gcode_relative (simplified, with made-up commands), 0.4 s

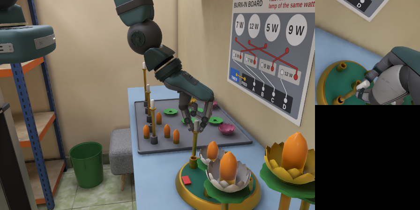R 528 -239 938, 0 0 -100, 88 -48 0, 0, tips 16 36 124, 16 57 125, 7 45 63. Base. Camera 371 -736 1193, 12 92 -36, 99 -15 -3

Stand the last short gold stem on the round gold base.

G91 G1 X-0.1 Y0.0 Z-9.4
